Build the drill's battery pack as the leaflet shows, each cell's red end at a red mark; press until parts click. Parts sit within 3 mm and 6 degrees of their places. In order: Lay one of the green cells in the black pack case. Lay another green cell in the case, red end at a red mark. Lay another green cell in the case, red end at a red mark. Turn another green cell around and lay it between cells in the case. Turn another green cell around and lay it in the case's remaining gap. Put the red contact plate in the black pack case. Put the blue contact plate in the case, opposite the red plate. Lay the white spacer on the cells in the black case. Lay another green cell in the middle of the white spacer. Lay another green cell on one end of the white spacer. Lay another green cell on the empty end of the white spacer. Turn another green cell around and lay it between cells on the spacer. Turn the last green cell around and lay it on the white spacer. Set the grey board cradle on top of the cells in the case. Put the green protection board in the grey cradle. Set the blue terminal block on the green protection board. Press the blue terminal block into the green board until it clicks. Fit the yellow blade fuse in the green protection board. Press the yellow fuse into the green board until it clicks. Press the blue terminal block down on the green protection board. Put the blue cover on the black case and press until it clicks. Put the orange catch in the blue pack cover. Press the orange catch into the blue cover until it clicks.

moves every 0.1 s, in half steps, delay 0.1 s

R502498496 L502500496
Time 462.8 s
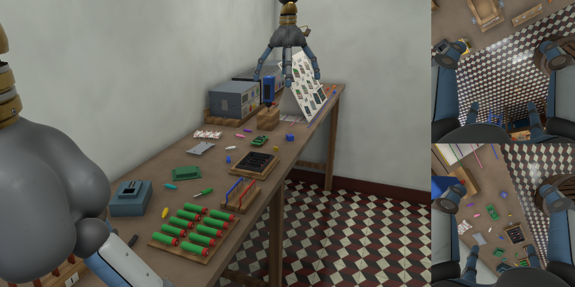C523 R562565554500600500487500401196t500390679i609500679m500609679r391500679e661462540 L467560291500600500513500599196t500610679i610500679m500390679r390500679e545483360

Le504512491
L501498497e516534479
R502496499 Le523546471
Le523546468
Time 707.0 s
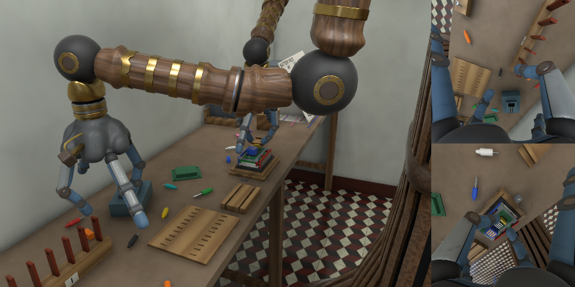C523 R530606506500600500588500453026t500477679i646500658m500523679r355500658e571473579 L441591396500600501424500435071t500545679i646500658m500455679r356500660e544534386

Rt500505500m500495500
Rt500505500m500495500
Rt500505500m500495500
Rt500505500m500495500
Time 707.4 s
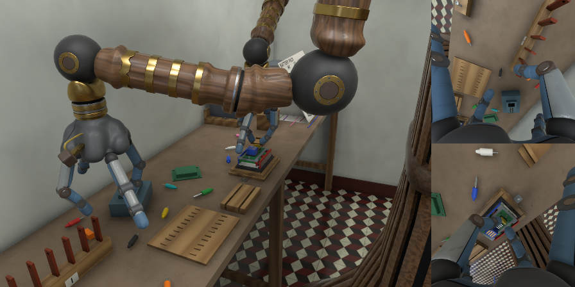C523 R530606506500600500588500453014t500484679i646500658m500517679r355500658e571473579 L441591396500600501424500435071t500545679i646500658m500455679r356500660e544534386

Rt500505500m500495500
Rt500505500m500494500
Rt500506500m500494500
Rm500494500
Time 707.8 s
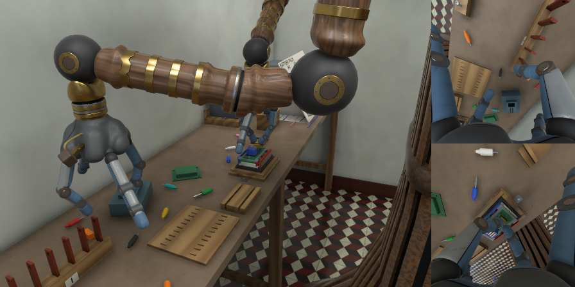C523 R530606506500600500588500453004t500489679i646500658m500513679r355500658e571473579 L441591396500600501424500435071t500545679i646500658m500455679r356500660e544534386

R500506500t500509495i499500501m500487492r502500502
R501512498t500517489i496500504m500475483r505500504
R503514500t500511493i491500508m500484490r508500506
R503516500t500510495i491500507m500486492r508500506
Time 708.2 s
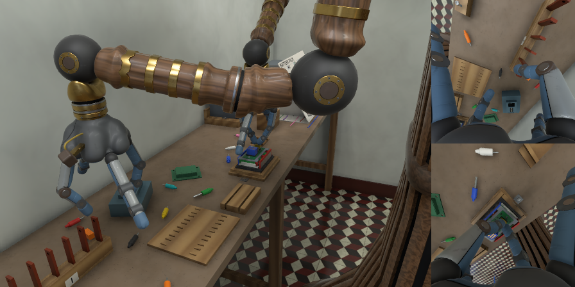C523 R530608506500600500588500453000t500494679i645500659m500508679r356500659e571474578 L441591396500600501424500435071t500545679i646500658m500455679r356500660e544534386

R503520500t500521486i492500506m500470479r508500506
R503526500t500533475i492500506m500456461r508500505
R504530501t500535472i492500505m500453457r508500505
R504532501i492500505r508500505
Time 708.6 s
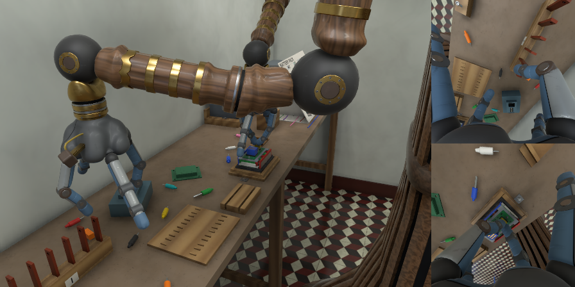C523 R529608506500600500588500453000t500494679i635500667m500506678r366500666e571474578 L441591396500600501424500435071t500545679i646500658m500455679r356500660e544534386

Ri493500504r507500504
Ri492500504r506500504
Ri493500504r506500504
Ri493500503r506500503
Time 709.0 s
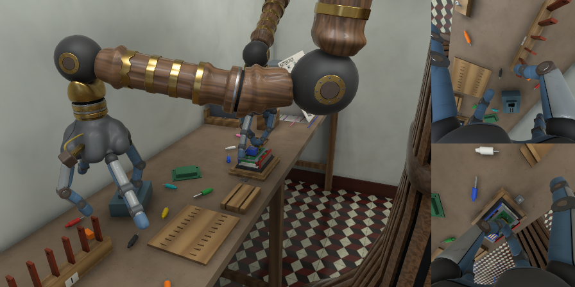C523 R529608506500600500588500453000t500494679i627500672m500505677r374500671e571475578 L441591396500600501424500435071t500545679i646500658m500455679r356500660e544534386

Ri494500503r507500504
Rr507500503
Ri497500501
hold
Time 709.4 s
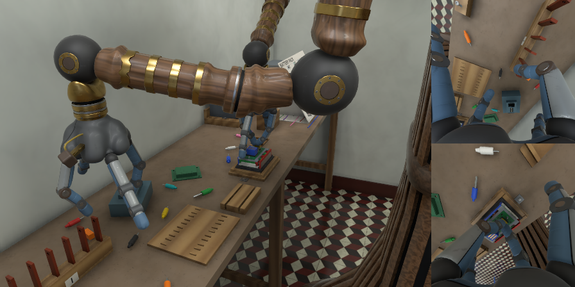C523 R529608506500600500588500453000t500494679i617500676m500505677r382500676e571475578 L441591396500600501424500435071t500545679i646500658m500455679r356500660e544534386

hold
hold
hold
hold
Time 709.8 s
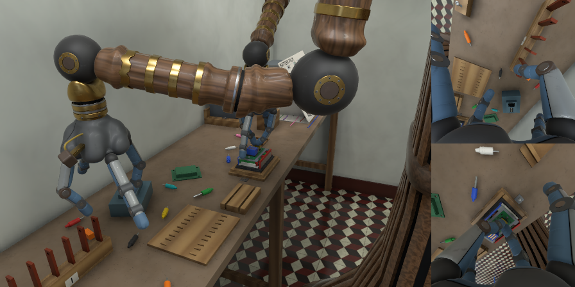C523 R529608506500600500588500453000t500494679i616500677m500505677r385500677e571475578 L441591396500600501424500435071t500545679i646500658m500455679r356500660e544534386

hold
R506518502
R507506501e507508498
R510504498
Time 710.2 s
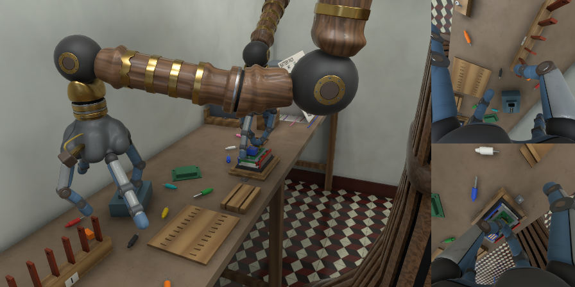C523 R529608506500600500588500453000t500494679i616500677m500505677r385500677e571474578 L441591396500600501424500435071t500545679i646500658m500455679r356500660e544534386

R515506494
hold
R510506498
hold
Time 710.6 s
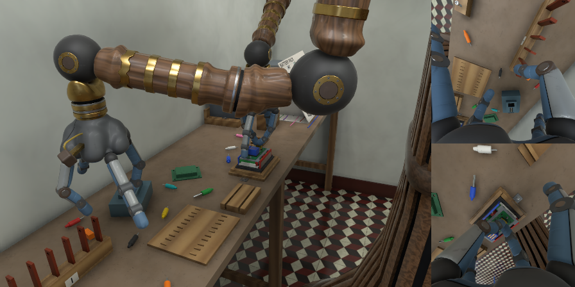C523 R531608506500600499588500453000t500494679i616500677m499506677r385500677e572475578 L441591396500600501424500435071t500545679i646500658m500455679r356500660e544534386

hold
hold
R508506499
R513506497
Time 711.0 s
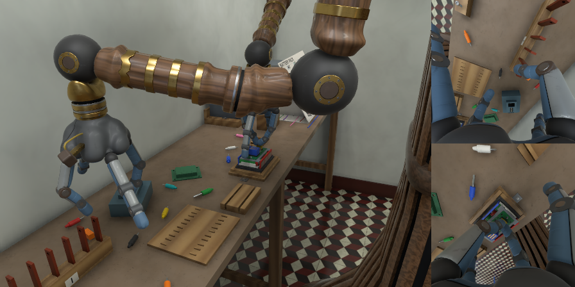C523 R531608506500600500588500453000t500494679i616500677m499506678r385500677e572475578 L441591396500600501424500435071t500545679i646500658m500455679r356500660e544534386

R511506496
hold
hold
R514506496
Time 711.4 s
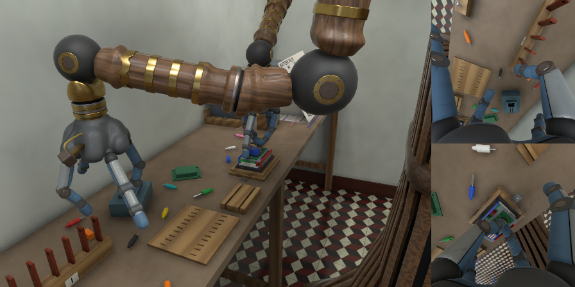C523 R531608506499600500588500453000t500493679i616500677m499505677r385500677e573475578 L441591396500600501424500435071t500545679i646500658m500455679r356500660e544534386

R517506496
hold
hold
R507506498
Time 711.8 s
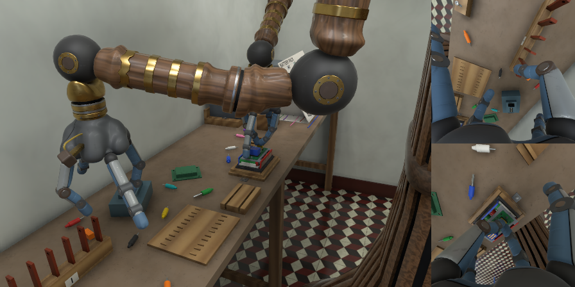C523 R532608505499600500588501453000t500493679i616500677m499505678r385500677e573475579 L441591396500600501424500435071t500545679i646500658m500455679r356500660e544534386

R501504498
R501496498
R503488500
R503490500
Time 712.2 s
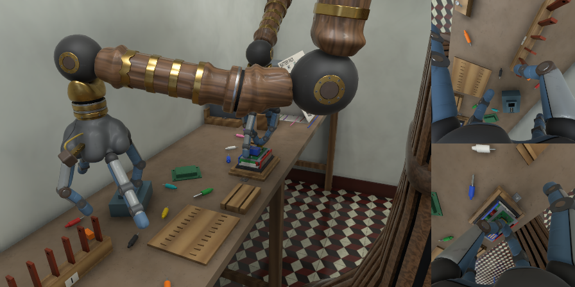C523 R532608506500600500588500453000t500493679i616500677m499506678r385500677e573475578 L441591396500600501424500435071t500545679i646500658m500455679r356500660e544534386

hold
Rt500532475i501500500m501458462r499500500
hold
Rt500533474i501500500m500457461r498500500
Rr499500500
Rt500532474
Rt500527479i493500503m500464469r507500503
Rt500522484i491500504m501470476r509500504
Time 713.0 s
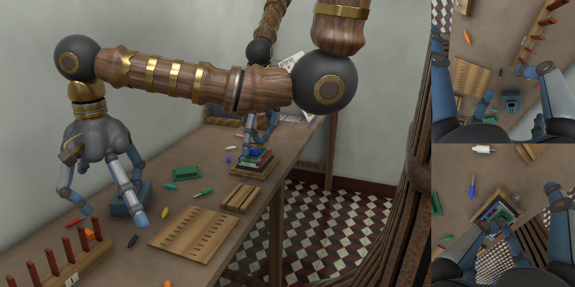C523 R532606506500600500588500453000t500494679i617500677m499506678r383500676e573474579 L441591396500600501424500435071t500545679i646500658m500455679r356500660e544534386

Rt500517487i491500504m500477482r509500504
R501502498t500510492i491500503m500486489r509500503
R500508500t500504496i492500503m500495496r508500503
R500510503t500500498i501500499m500501499r499500499
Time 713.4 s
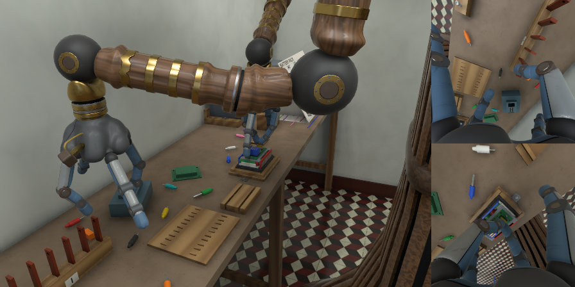C523 R532607506500600500588500453000t500492678i607500681m500506677r392500681e572474579 L441591396500600501424500435071t500545679i646500658m500455679r356500660e544534386

R502510501t500500499i513500494r487500495
R500506500i520500491r481500492
Rt500504498i519500491m500497499r481500491
R497502503t500518490i515500493m500478486r486500492
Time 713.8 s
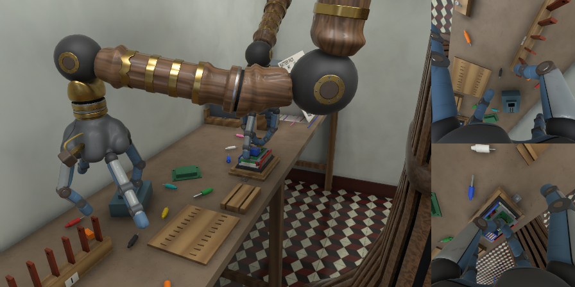C523 R531608506500600499588500453000t500491678i615500677m500507676r384500677e572475578 L441591396500600501424500435071t500545679i646500658m500455679r356500660e544534386

R495502503t500530479i506500497m500462469r494500496
Rt500534474i497500501m500457460r503500501
Ri494500503m500457461r508500504
Rt500533474i493500504
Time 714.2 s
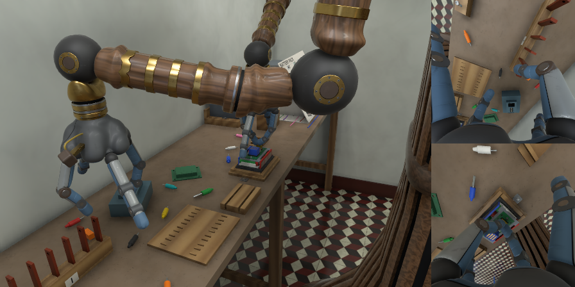C523 R531608506500600499588500453000t500493677i626500672m500506676r374500671e572475578 L441591396500600501424500435071t500545679i646500658m500455679r356500660e544534386

Ri493500504m500457461r506500503
Rt500534474i494500503r505500503
R503500500m500456460
R503498500i498500501
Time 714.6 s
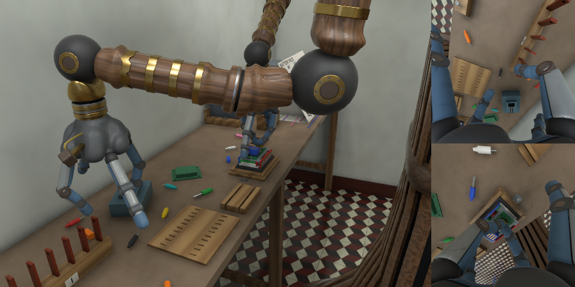C523 R531608506500600499588500453000t500493678i618500676m500505676r382500675e572475578 L441591396500600501424500435071t500545679i646500658m500455679r356500660e544534386

R504494498
R506492499t500535473i499500500r501500500
Rt500528479i504500498m500462468r496500498
Rt500508491i517500491m500486487r484500491
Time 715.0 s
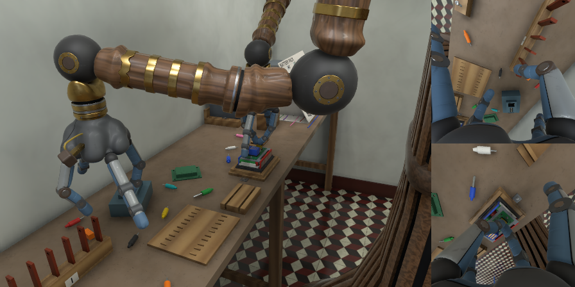C523 R531607506500600500588500453000t500493678i616500677m500506677r384500677e572474579 L441591396500600501424500435071t500545679i646500658m500455679r356500660e544534386

R503498497t500488499i527500483m500511499r478500487
Rt500484501i523500484m500518502r480500487
Rt500486502i514500489r485500489
Ri507500494r490500492
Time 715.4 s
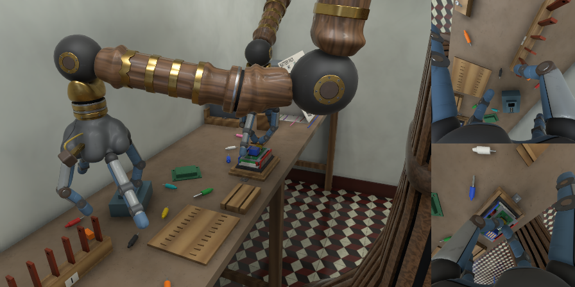C523 R531607506500600500588500453008t500485677i639500663m500512675r365500666e572474579 L441591396500600501424500435071t500545679i646500658m500455679r356500660e544534386

Rr493500495
hold
R501504498
R501512498
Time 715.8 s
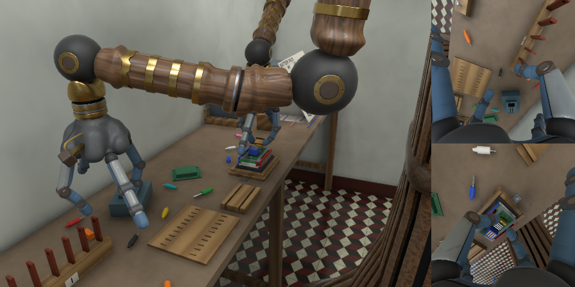C523 R531607506500600500588500453027t500477679i645500658m500523679r354500657e572474579 L441591396500600501424500435071t500545679i646500658m500455679r356500660e544534386

R503518500
R502518501
R499512502
R497504500
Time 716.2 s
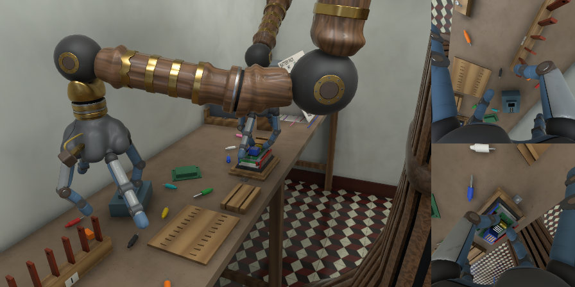C523 R531611506500600500588500453027t500477679i646500658m500523679r354500657e572476577 L441591396500600501424500435071t500545679i646500658m500455679r356500660e544534386

R496500502
R496498502
R497498503
hold
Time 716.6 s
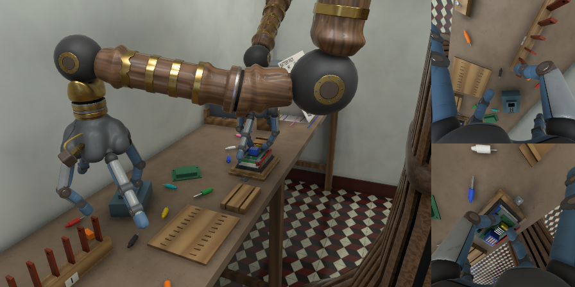C523 R530611507500600500588500453027t500477679i646500658m500524679r354500657e572476577 L441591396500600501424500435071t500545679i646500658m500455679r356500660e544534386

hold
hold
R500498500
hold
R500500500
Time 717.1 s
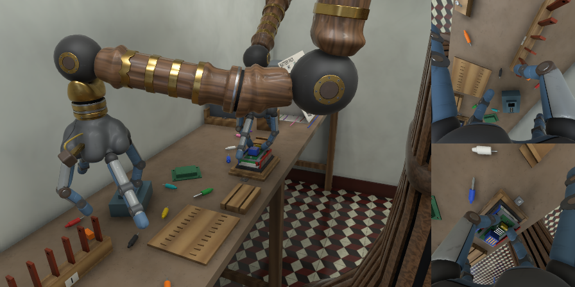C523 R530611507500600500588500453028t500477679i646500658m500524679r354500657e572476577 L441591396500600501424500435071t500545679i646500658m500455679r356500660e544534386

R500500500
hold
hold
hold
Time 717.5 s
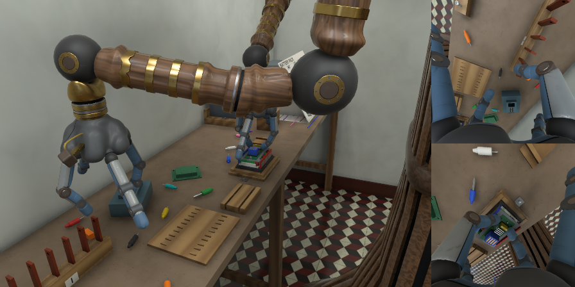C523 R529611507500600500588500453028t500477679i646500658m500524679r354500657e571476577 L441591396500600501424500435071t500545679i646500658m500455679r356500660e544534386

R505496497t500498500m500502500
R509494495t500497500
R509492495t500495500m500505500
R507490495
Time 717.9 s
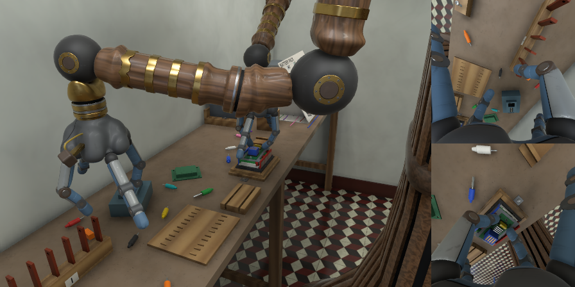C523 R530611507500600500588500453030t500475679i646500658m500525679r354500657e572476577 L441591396500600501424500435071t500545679i646500658m500455679r356500660e544534386

R499492489
R493496481
R489500473
R487500469
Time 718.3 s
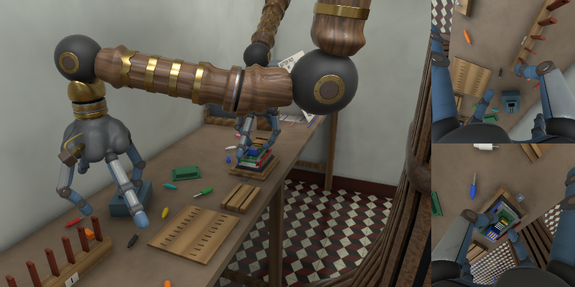C523 R530609504500600499588500453038t500471679i646500658m500528679r354500657e571476577 L441591396500600501424500435071t500545679i646500658m500455679r356500660e544534386

R487498469
R487498471
R491498477
R494498485
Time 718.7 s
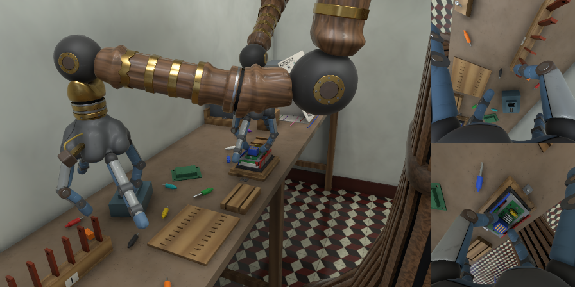C523 R526609497500600500588500453038t500471679i646500658m500529679r354500657e567479573 L441591396500600501424500435071t500545679i646500658m500455679r356500660e544534386

R498500490
hold
hold
Rt500502500m500497500
Rt500508500m500495500
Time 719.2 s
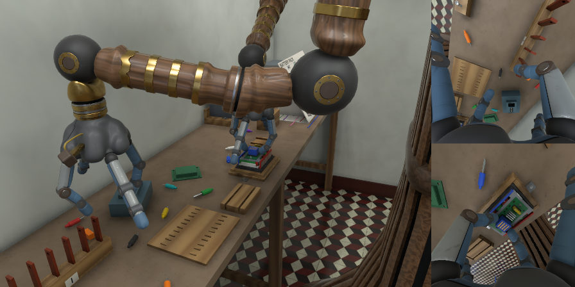C523 R525610496500600500588500453038t500471679i646500658m500529679r354500657e565480571 L441591396500600501424500435071t500545679i646500658m500455679r356500660e544534386

Rt500505500m500495500
Rt500505500m500494500
Rt500504500m500494500
Rt500502499m500497498
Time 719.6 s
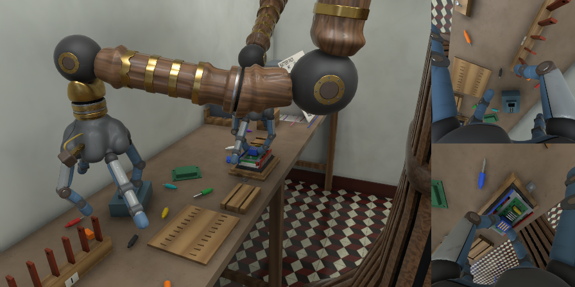C523 R525610496500600500588500453026t500477679i646500658m500523680r354500657e565480571 L441591396500600501424500435071t500545679i646500658m500455679r356500660e544534386

Rt500504497i497500503m500493495r503500503
Rt500507495i492500506m500489493r507500506
Rt500508496r507500506
R502498501500504500500i492500506r508500506
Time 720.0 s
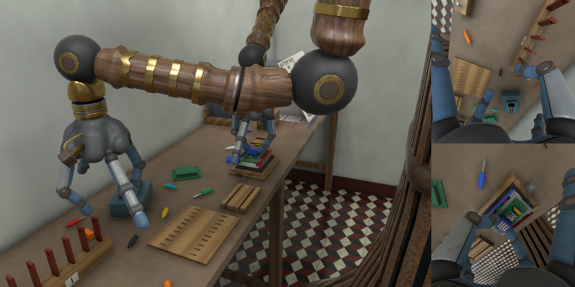C523 R525610496500600500588500453024t500479678i641500662m499522678r358500661e565480571 L441591396500600501424500435071t500545679i646500658m500455679r356500660e544534386

R502498501500506500500i492500506r508500506
R502500501500506500500i492500505r508500506
R502500501500506500500i492500505m501490495r508500505
Ri492500505r508500505
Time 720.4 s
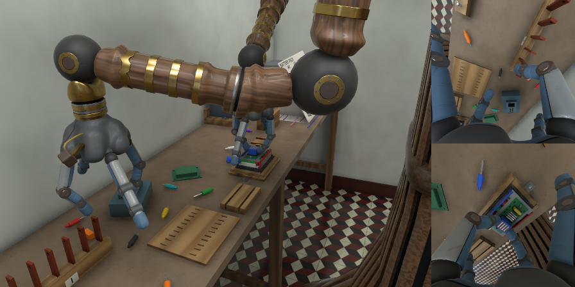C523 R525610496500600500586500450023t500479678i631500668m499522678r367500668e566480572 L441591396500600501424500435071t500545679i646500658m500455679r356500660e544534386

R501498498502502501500i492500505r508500505
Ri492500504r508500505
Ri491500504r507500504
Ri492500504r504500502
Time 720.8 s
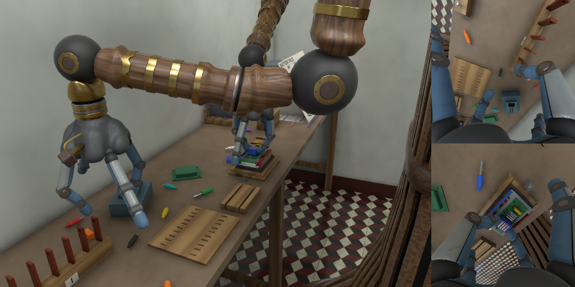C523 R525610496500600500586500448023t500479678i622500674m500522678r377500674e567481571 L441591396500600501424500435071t500545679i646500658m500455679r356500660e544534386

hold
Rt500505498i498500501m500493497r501500500
Rt500502499i502500499m500497499r499500500
Rt500499500i503500498m500501500
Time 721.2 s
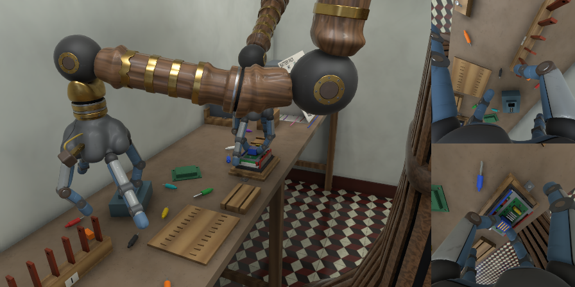C523 R525610496500600500586500448024t500479678i616500677m500522678r380500675e567481571 L441591396500600501424500435071t500545679i646500658m500455679r356500660e544534386

Rt500499500m500501500
Rt500498500m500502500
Rt500498499m500502499
Rt500495500i505500498m500505500r496500497
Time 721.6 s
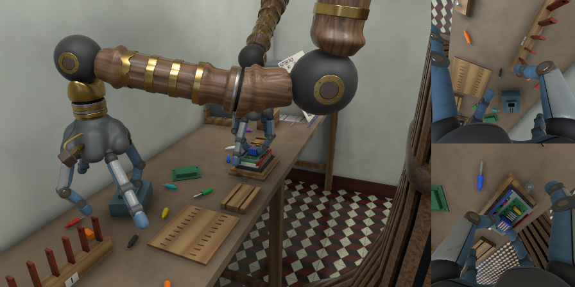C523 R525610496500600500586500448028t500477679i618500675m500524679r378500675e567481571 L441591396500600501424500435071t500545679i646500658m500455679r356500660e544534386

Rt500495500i516500491r489500493
Rt500496501i517500490m500504501r487500492
Rt500498500i515500490r485500490
Ri511500492r488500491
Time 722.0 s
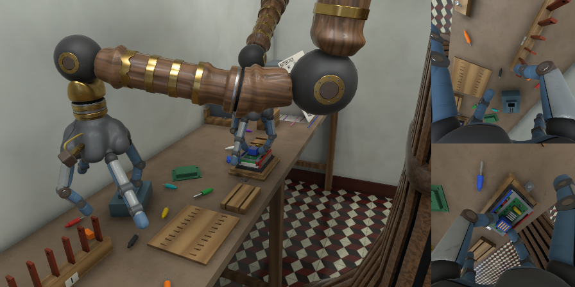C523 R525610496500600500586500448038t500471679i633500667m500528679r367500668e567481571 L441591396500600501424500435071t500545679i646500658m500455679r356500660e544534386

Rt500499500i508500494m500501500r490500491
Ri506500496r495500495
Ri505500497r495500496
Ri503500497r497500497
